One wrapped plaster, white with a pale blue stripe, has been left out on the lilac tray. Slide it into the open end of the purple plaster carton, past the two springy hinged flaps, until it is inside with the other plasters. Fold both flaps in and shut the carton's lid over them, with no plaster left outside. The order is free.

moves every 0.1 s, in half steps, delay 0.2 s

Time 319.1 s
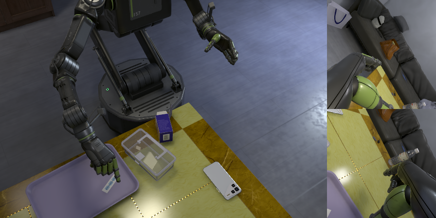C548 R456751402494597475584491446072t515488623i516605624m506544574r490540566l478539560e411714494 L563712512479503402404482520096t515512623i521394624m504394625r487393622l472396602e561759618

R481504523516492502500
R485502517512494502500
R492500512507496501500
R495500509504498500500
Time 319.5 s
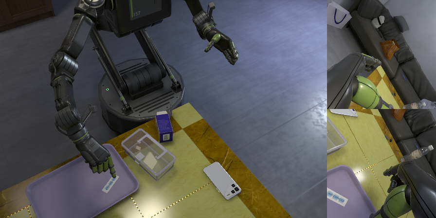C548 R450754407493599488587501451072t515488623i516605624m506544574r490540566l478539560e411712493 L563712512479503402404482520096t515512623i521394624m504394625r487393622l472396602e561759618

hold
hold
hold
hold
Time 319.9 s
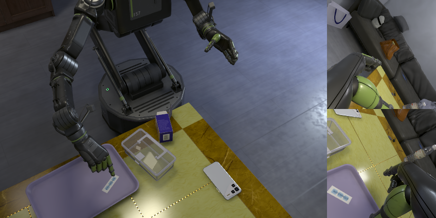C548 R450754408493599490587502452072t515488623i516605624m506544574r490540566l478539560e410712493 L563712512479503402404482520096t515512623i521394624m504394625r487393622l472396602e561759618

hold
R503494503
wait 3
R499502503 L501502502
R499512503e500518500 L501514502e498516501
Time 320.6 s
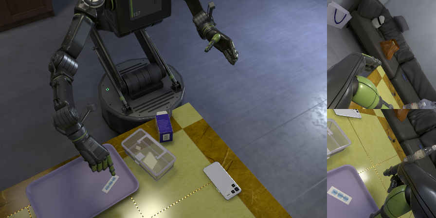C548 R450754408493599490587502452072t515488623i516605624m506544574r490540566l478539560e410712493 L563712512479503402404482520096t515512623i521394624m504394625r487393622l472396602e561759618

R501528502e502534499 L501530502e499532498
R501542502e502544499 L501544502e498544501
R500550500e503546501 L501552502e496546506
R501548502e503546501 L501550502e496546506
